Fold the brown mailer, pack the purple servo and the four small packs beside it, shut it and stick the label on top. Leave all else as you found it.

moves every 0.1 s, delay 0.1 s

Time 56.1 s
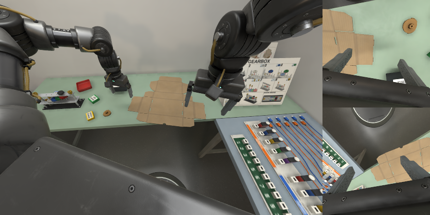C551 R541573305500600500405500530110e595483275 L446615366500600500405500530110e399524333

hold
R500497500 L500497500
R500491500e500491500 L500491500e500491500
R500482500e500482500 L500482500e500482500
R500475499e500476499 L500475500e500476500
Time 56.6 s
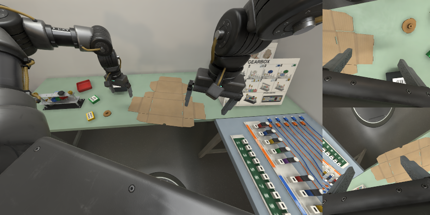C552 R541572305500600500405500530110e595484275 L446614366500600500405500530110e399525333

R500473499e500476498 L500473499e500476499
R500475500e500477498 L501474500e500477499
R500479500e500479500 L501478500e500479500
R500480500e500479500 L500480500e500479500
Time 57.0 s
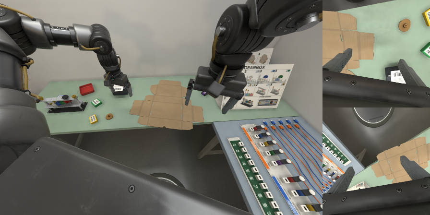C551 R541571305500600500405500530110e595483274 L446613366500600500405500530110e399523333

R500481500e500480501 L500481500e500480500
R500486500e500483504 L500486500e500483501
hold
hold
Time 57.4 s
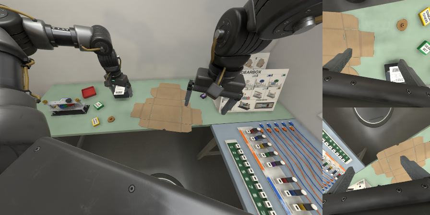C551 R541572305500600500405500530110e595484275 L446614366500600500405500530110e399525333

R501501500
L500499500
hold
hold
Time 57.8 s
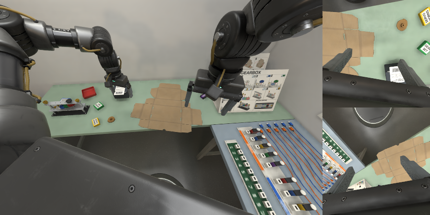C552 R542573305500600500405500530110e595483275 L446615366500600500405500530110e399524333

B503500507
B509500522
R499500502 L499501501 B516501540
L498502502 B522501554
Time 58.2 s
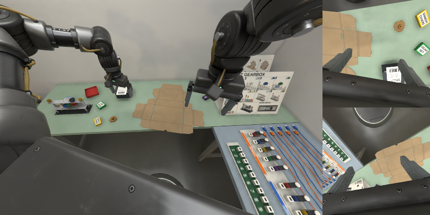C551 R541573305500600500405500530110e595484276 L446614366500600500405500530110e399524334

L497502502 B526501562
R498500501 B527502566
L499499499 B526502564
B522501554
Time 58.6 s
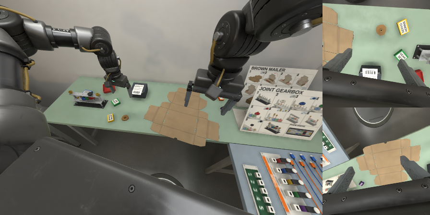C552 R541573305500600500405500530110e595483275 L446615366500600500405500530110e399524332

B517501539
L502499499 B510500524
R502499498
R503499497 L503498498
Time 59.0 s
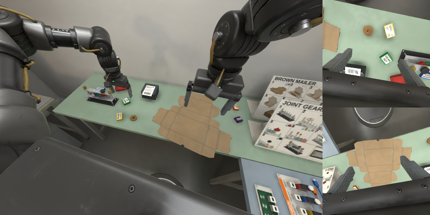C552 R541573305500600500405500530110e595483275 L446615365500600500405500530110e399524332

L502498498
hold
hold
hold
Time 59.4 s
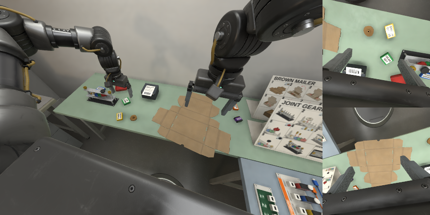C551 R542572305500600500405500530110e595483275 L446615366500600500405500530110e399524333

hold
R500500499
hold
hold
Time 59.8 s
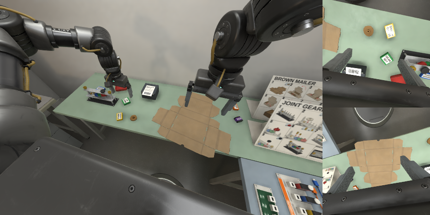C551 R541573305500600500405500530110e595483275 L446615366500600500405500530110e399524333

R503521510501513503460 L516510492503514493460
R507541520502526506460 L533519483507528485460
R510552525501533507460 L542524478510535482460
R511552526501534508500 L544524477513536482460
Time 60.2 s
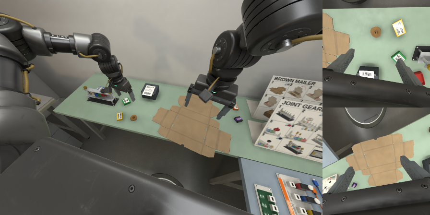C551 R543583310495600502414495551103e599490280 L455619362513599504416509553093e396528332

R510552526501534508464 L544523477516535482460e485526495
R510552525501533508500 L543522475518535483469
R509551525500533509500e519547516 L541520474520533484500
R509552525499533509500e519547513 L540520472522532484500
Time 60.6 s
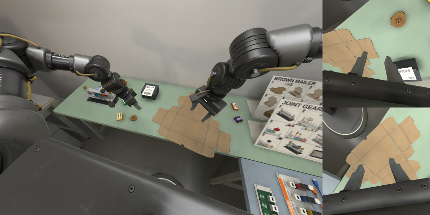C551 R547604320486599506447487584060e607508290 L472629352540591513453508588040e390538331

R510552526498533510500e518549510 L540518469525530485500
R510551525497533510500 L538516465527529486500
R510551525496533511500 L537514460529528486500
R510552525496532511500 L536512456530527486500
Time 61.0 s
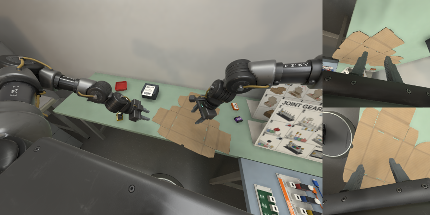C552 R551625330477597511492487599060e614528294 L488636339563575520493480598040e387554329

R510551525495531511500 L534510455531523487500
R509548523495529510500 L532508455532520488500e504565483
R507548518496523508500 L529508455532518489500
R505550512497516506500 L528509455533516489500
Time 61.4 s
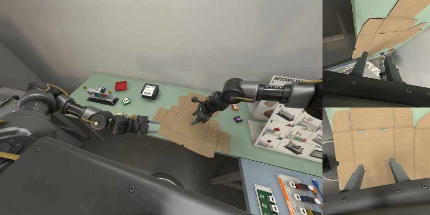C552 R554643339469594514530495595060e618549294 L500640323579556523514446583040e387578324

R503538507499509503500 L527512459534512489500
R502518503500504501500 L525517462534509489500
L521524468533507489500e523558465
L517531476531504489500e525548469
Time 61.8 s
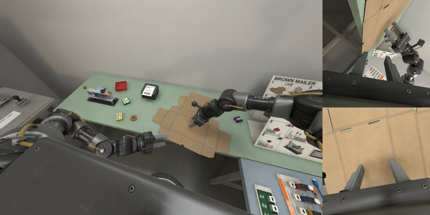C552 R555658342467593516545500589060e618562294 L511645307591532527517413546040e393605312

L513539485528502489500e527542471
L509545491525501489500e528539470
L505536496518500492500
L502518497509500496500
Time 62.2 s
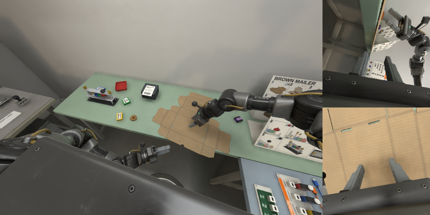C552 R556658342467593517545500589060e618562294 L517662300595503531502400504040e404623300

hold
L500500500
hold
R500502500
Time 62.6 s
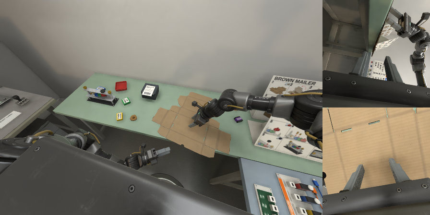C551 R556658342467593517545500589060e618562294 L517664299595500531500400500040e407626297

R500510500 L501501500
R501517499
R501517499 L501501500
R501511500
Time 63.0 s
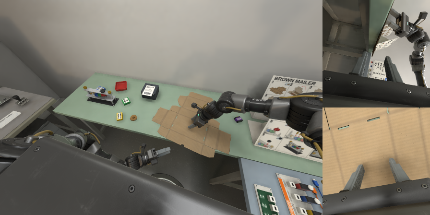C551 R556662342467593517545500589060e617564294 L518665299595500531500400500040e407627297

R499505500
hold
hold
R499503498
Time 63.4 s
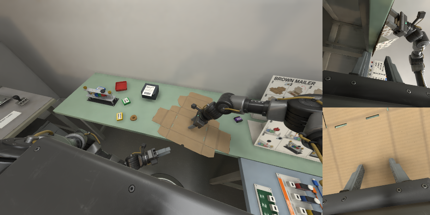C551 R556663343467593517545500589060e617566294 L518665299595500531500400500040e407627297

R494503489
R489503479
R485503470e504503497
R484503467e504502497
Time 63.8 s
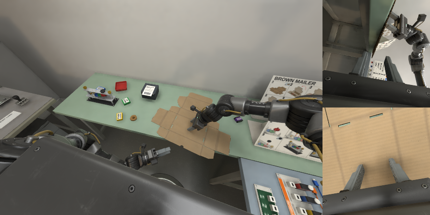C551 R553663338467593517545500589060e618566293 L518665299595500531500400500040e407627297

R483503467
R485503468
R490504480
R495503489
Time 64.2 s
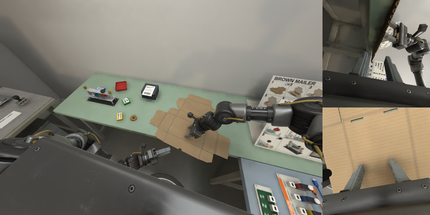C551 R547663325467593517545500589059e619567292 L518665299595500531500400500040e407627297

hold
hold
R499481499 L513500507
R501459501499502501531 L525500515500501500500
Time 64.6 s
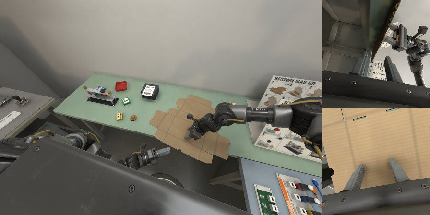C551 R547663324467593517545500589060e619567292 L518665299595500531500400500040e407627297

R506448508496509505500 L533499516
R512455512492517510500 L530500512500501500460
R519465519486526516500 L520500505
R524470526481533520500e527497478 L508500502
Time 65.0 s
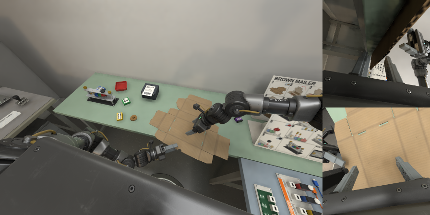C551 R550645327461591516558511580091e625557290 L530665305595499530499400500040e415628300

R526474528477535521500e522502480
R526474528475535521500e517504484
R526475528473534521500e511506489
R526476527472532521500 L497499501
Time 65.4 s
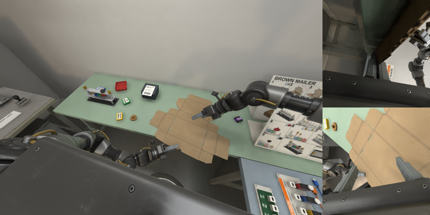C551 R560634338442580511578552534091e634557282 L531665305595500530500400500003e417629300

R527480525474528522500 L486493503498500497500e489495503
R527485522478522524500 L474487506497500494500e478492504
R527493516486515526500 L468482508496500492500e473489503
R528499512495509529500 L468479508496500491500e474488500
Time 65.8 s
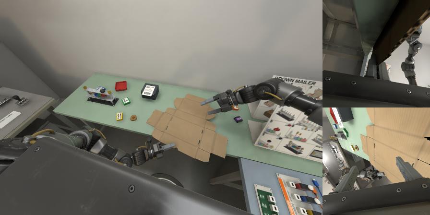C552 R571626348422562511560578485091e636562279 L524661307595496530495400503003e412627301

R530509505505504532500 L470478507496499490500e476489498
R530517501512502532500 L474478506496499490500
R519531498510501521500 L484486504497500493500
R503541499 L494494502
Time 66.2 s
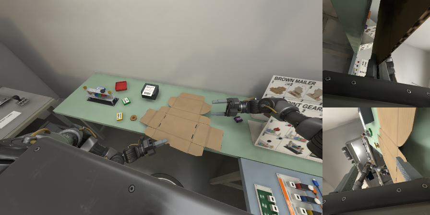C551 R583630350405523519521597488091e636578275 L512653310594487531483402509003e402622301

R487537502
R477526504
R471514506
R467510506
